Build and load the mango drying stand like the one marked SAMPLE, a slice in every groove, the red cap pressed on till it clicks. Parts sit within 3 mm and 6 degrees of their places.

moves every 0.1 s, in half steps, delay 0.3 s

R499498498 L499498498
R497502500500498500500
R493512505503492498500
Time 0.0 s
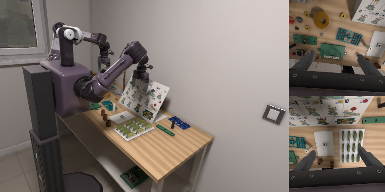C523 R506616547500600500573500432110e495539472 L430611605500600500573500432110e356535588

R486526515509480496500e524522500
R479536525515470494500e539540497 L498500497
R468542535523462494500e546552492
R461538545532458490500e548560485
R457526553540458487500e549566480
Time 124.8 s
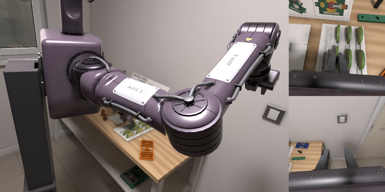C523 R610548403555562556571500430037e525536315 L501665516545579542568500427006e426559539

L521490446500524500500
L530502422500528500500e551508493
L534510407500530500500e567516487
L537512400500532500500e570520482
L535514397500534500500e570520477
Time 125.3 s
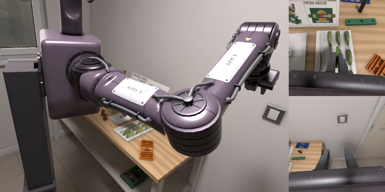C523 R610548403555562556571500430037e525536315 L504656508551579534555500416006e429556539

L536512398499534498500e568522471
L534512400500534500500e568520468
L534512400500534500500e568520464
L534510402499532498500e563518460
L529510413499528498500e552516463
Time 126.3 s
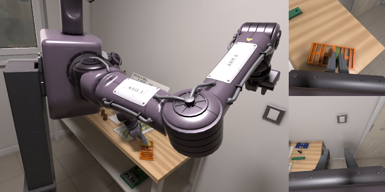C523 R610549402555562556571500430037e525536315 L523662457562579501501500400006e460566523

hold
L497498502
hold
hold
hold
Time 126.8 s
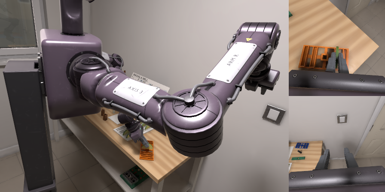C523 R610548403555562556571500430037e525536315 L524663453561579498497500400006e462567521

L497500502
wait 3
L498508501
L501520502499502498500
L500532500
L501536502
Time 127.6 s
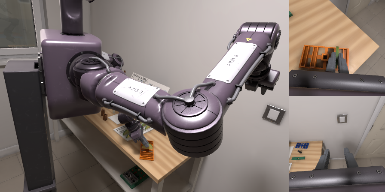C523 R610548403555562556571500430037e525536315 L524663453561579498497500400006e462567521

L498530501
L497520500500500500511
L496510501
hold
hold
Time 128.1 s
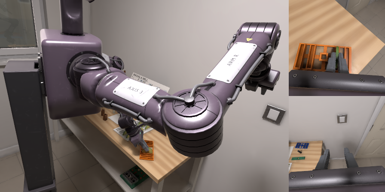C523 R610548403555562556571500430037e525536315 L525671454562579497496500400006e463570519

hold
hold
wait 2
L498488501
L498474501
L498456501
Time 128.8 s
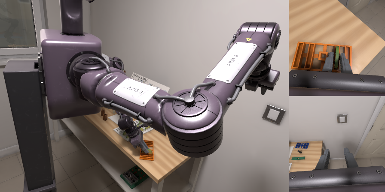C523 R610548403555562556571500430037e525536315 L525672453562579498496500400017e463571518

L497442502499498498500
L495446513499496498500
L495462528500492500500
L492478555500484500500e475484523
L489492581500476500500e465484527
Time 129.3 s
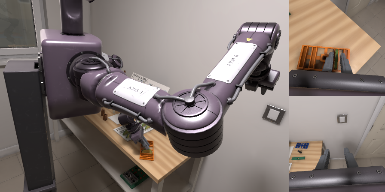C523 R610548403555562556571500430037e525536315 L525662454562578498497500400017e459567523

L488500600500472500500e456488529
L485500606500470500500e450488530
L483500610500468500500e450490526
L483500610500466500500e452490522
L484500609500468500500e454492518
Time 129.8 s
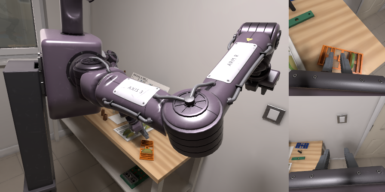C523 R610549403555562556571500430037e525536315 L523659474561579510517500401017e449563531

L484498609500468500500e458488517
L483500608500468500500e462492512
L484498609500468500500e467494509
L483500603500468500500e473496507
L485502596500472500500e481498504
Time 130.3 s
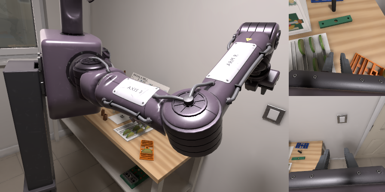C523 R610548403555562556571500430037e525536315 L520659501556579526543499410017e438560536

L487514575500478500500e493504500
L489524550500484500500e503508498
L493526525
L497522510
L497514500
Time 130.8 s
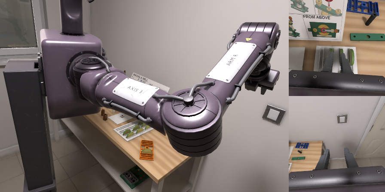C523 R610548403555562556571500430037e525536315 L517660528547579540566499425017e430559538

hold
hold
hold
hold
hold
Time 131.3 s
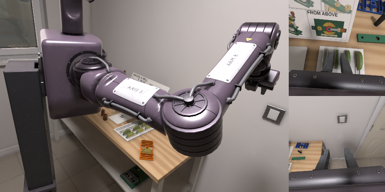C523 R610548403555562556571500430037e525536315 L516665531545579541568499427017e431561537

hold
L499500498
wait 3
L496510501502498499500
L496524501
L496530501
L496526501
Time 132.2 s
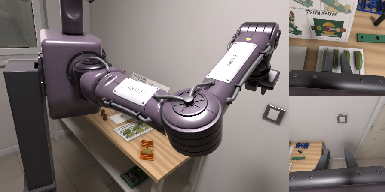C523 R610548403555562556571500430037e525536315 L516665531545579541568499427017e432561537

L497516500
hold
hold
L496498498501500502490
hold
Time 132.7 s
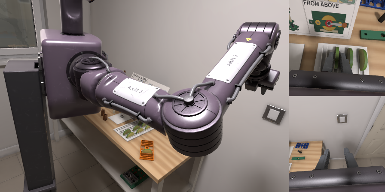C523 R610548403555562556571500430037e525536315 L516672531545578542569500427017e434564536

L497500500
hold
hold
hold
hold
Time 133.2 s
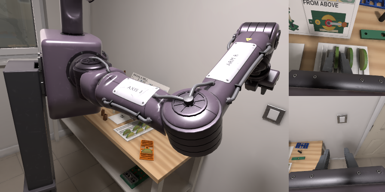C523 R610548403555562556571500430037e525536315 L516672531545579543569500427017e434565536

hold
L498488501
L498474501
L497454500e488476511
L497438500499502498500e482468513
L499438496499508498500
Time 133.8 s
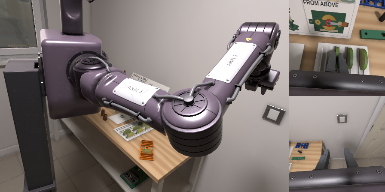C523 R610548403555562556571500430037e525536315 L516671531545579543569500427006e434564536

L500448490500514500500
L506466467501520502500
L511482440500524500500
L516496415500530500500e527502496
L517502400500534500500e537504493
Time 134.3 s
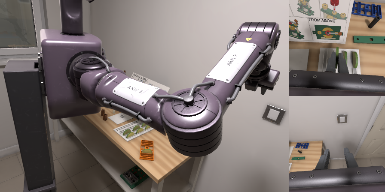C523 R610548403555562556571500430037e525536315 L516657529547579540564500423006e428557539

L519502393500534500500e542510490
L517502392499534498500e544512486
L515502394499534498500e547512484
L516502395500534500500e550514481
L515502401500532500500e551514478
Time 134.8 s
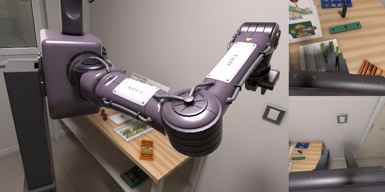C523 R610548403555562556571500430037e525536315 L521655506556579525540500409006e434558538

L512506410500530500500e548512478
L507516431500526500500e540510481
L505526455499522498500
L499526478499516498500
L498522494500512500500
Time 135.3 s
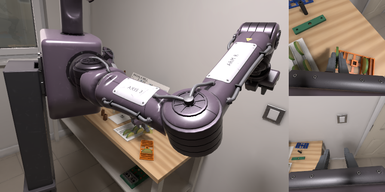C523 R610548402555562556571500430037e525536315 L525656478561579507511500401006e447561533

L497512500500506500500
hold
hold
hold
L496510501
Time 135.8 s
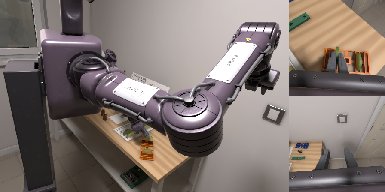C523 R610548403555562556571500430037e525536315 L526663472562579498497500400006e451563530

L494522502
L494534502
L496538501
L496532501
L497520500499500498511
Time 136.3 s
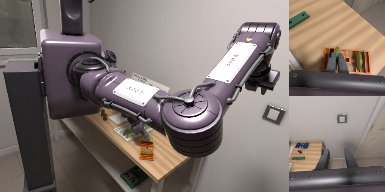C523 R610548402555562556571500430037e525536315 L526665472562579498497500400006e451564530

L497510500
hold
hold
hold
hold
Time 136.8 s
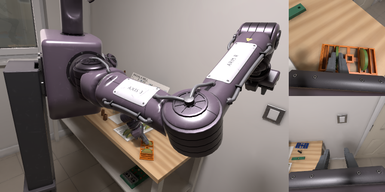C523 R610548403555562556571500430037e525536315 L526672472562578498497500400006e452569527

hold
hold
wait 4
L498488501
L497476502
L497456502500498503500
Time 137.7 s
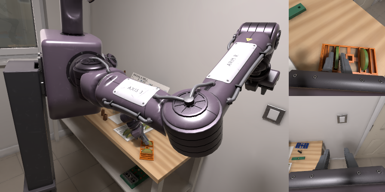C523 R610548403555562556571500430037e525536315 L526672472562578498497500400017e452569527

L497442502500492503500
L490446510500484500500
L480460517502478499500
L461476528500472500500e476494512
L443490541500466500500
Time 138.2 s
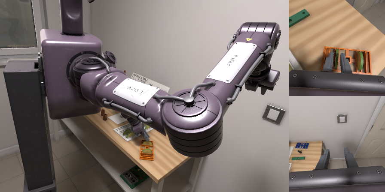C523 R610548403555562556571500430037e525536315 L526664472561579499500500400017e449565530

L432498549500464500500
L429500548500466500500
L429500548500466500500e459496512
L430502547500464500500
L434502545502464499500
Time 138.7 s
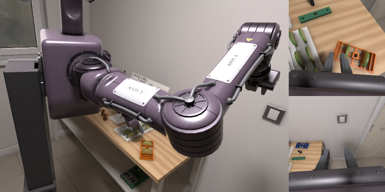C523 R610548402555562556571500430037e525536315 L514658481559579516527500404017e440564534

L436506541502466499500
L452516532500470500500
L470528519500476500500
L483528510500482500500
L492520503500490500500
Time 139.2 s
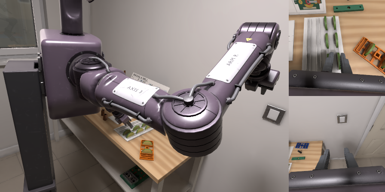C523 R610548403555562556571500430037e525536315 L496659493551579535557500418017e429563537

L497510500
L497502500500498500500
hold
hold
L497500500
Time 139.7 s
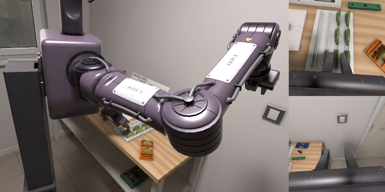C523 R610548403555562556571500430037e525536315 L493664496545579542568500427017e428568535

hold
L497504500
L497508500
L498518501502502499500
L498528501
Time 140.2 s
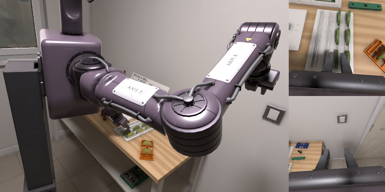C523 R610548403555562556571500430037e525536315 L493665496544579542569500427017e428569535

L497530500e524508493
L494522499e518506494
L497512500e509504496
L498504501e500504497
Le497502500
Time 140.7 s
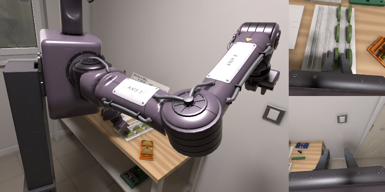C523 R610548403555562556571500430037e525536315 L493671496545579542568500427017e433570534

hold
L497498500500500500491
hold
hold
hold
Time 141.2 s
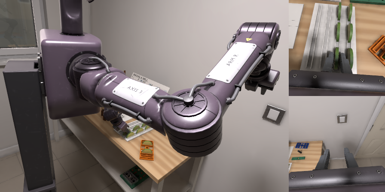C523 R610548403555562556571500430037e525536315 L493672496545579542568500427017e434570533

L496500501
hold
hold
hold
hold
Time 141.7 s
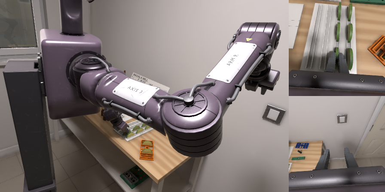C523 R610548403555562556571500430037e525536315 L493672496545579542568500427007e434570533

hold
L496502501
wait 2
L496492501
L496478501
L497454502
L498438501499502498500
L499438498499508498500
L503448490500514500500
L518468470502520499500
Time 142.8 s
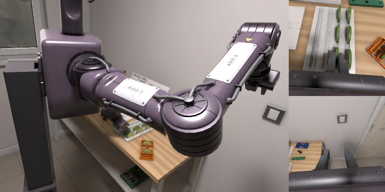C523 R610548403555562556571500430037e525536315 L493667496545579542568500427007e431568535

L532484448502524499500
L547496428500528500500e547524484
L555502415500532500500e555532478
L555504409500534500500e559534473
L554502407500534500500e557532469
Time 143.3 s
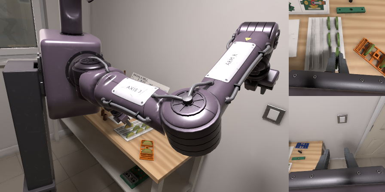C523 R610548403555562556571500430037e525536315 L497655490551578535556500417007e429565537

L554502410500534500500e554530466
L554502410500534500500e555526463
L553502416499532498500e552522463
L548504422499530498500e548516464
L534514441500528500500e542506470
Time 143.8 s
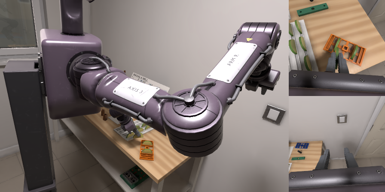C523 R610548402555562556571500430037e525536315 L513656465559579518528501404007e445573528

L521524463500522500500e535496480
L507528483498516501500e524494488
L501522494497510500500e513494494
L497512500499506498500
hold
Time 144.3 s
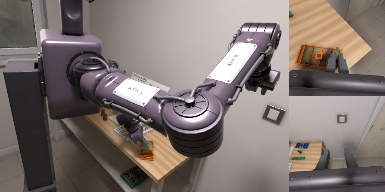C523 R610549402555562556571500430037e525536315 L524660446562579501501501400007e457576520

hold
hold
hold
hold
L497498502
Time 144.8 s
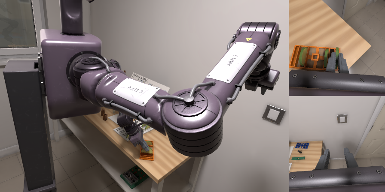C523 R610548403555562556571500430037e525536315 L524663445562578497496500400007e459575519

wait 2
L498498501
hold
L498500501
L498508501
L497520500
L497532500
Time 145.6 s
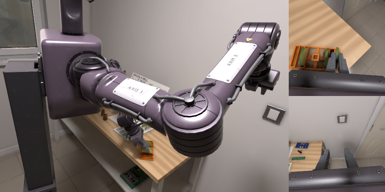C523 R610548403555562556571500430037e525536315 L525663446562578498496500400007e459575519

L498536501
L498530501
L496522501500498500511
L497510500
hold
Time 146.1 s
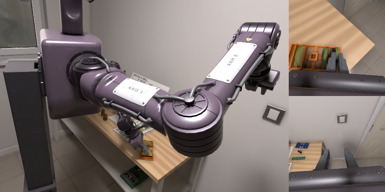C523 R610548403555562556571500430037e525536315 L525669446562578498496500400007e460577517

hold
hold
hold
hold
hold
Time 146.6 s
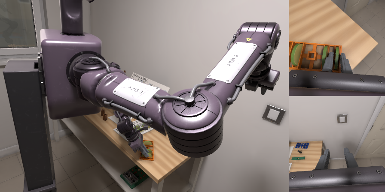C523 R610548403555562556571500430037e525536315 L525672446562579498497500400018e460579515

L497488502
L497474502e500488510
L497454502e496484515
L498442504500496500500e486490518
L495448513498488501500e480498517
L489462530500482500500
L483478556500478500500
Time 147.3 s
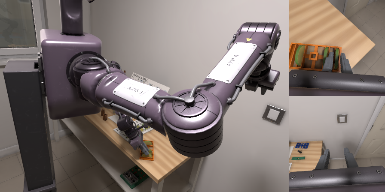C523 R610548403555562556571500430037e525536315 L525667446562579498497500400018e460576518

L476492583500474500500
L471498601500470500500e449482536
L469500605500468500500e448480534
L469500605500468500500e446482531
L468500606500468500500e444484528
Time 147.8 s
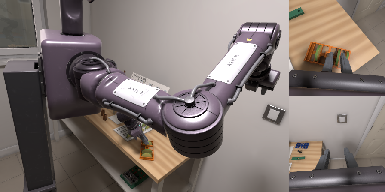C523 R610548402555562556571500430037e525536315 L521658460560579510517500401018e448574527

L469500608502468499500e443484526
L468500606502470499500e443484521
L467500602500470500500e447484515
L470502592500470500500e458488510
L476514573500474500500
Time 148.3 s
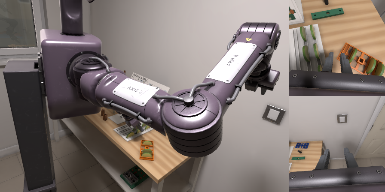C523 R610548402555562556571500430037e525536315 L514658487555579526543500410018e435570534

L483524549500478500500
L490528524500484500500
L496524508500490500500
L496514501
hold
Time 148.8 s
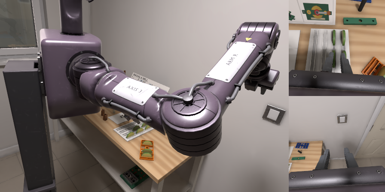C523 R610548403555562556571500430037e525536315 L508661509547579539565499424018e425568536

hold
hold
L498506501
L498514501502500499500
L496524498
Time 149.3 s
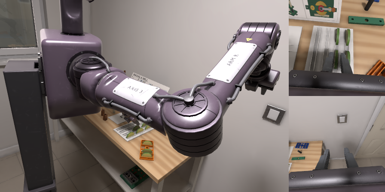C523 R610548403555562556571500430037e525536315 L508665510545579541568500427018e426570535

L496528498
L496524498
L496516498
L496508498
hold
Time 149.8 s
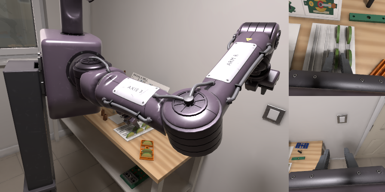C523 R610548403555562556571500430037e525536315 L508669510545579542568500427018e428571534

hold
L497500502500500500490
hold
hold
hold
L497498500
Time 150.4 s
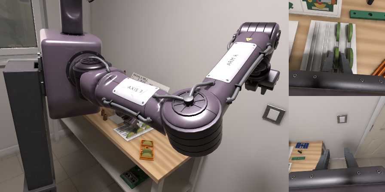C523 R610548403555562556571500430037e525536315 L507672510545579542568500427018e429572533

hold
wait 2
L497488500e504496502
L497474500
L497454500502502499500
L497440500502504499500
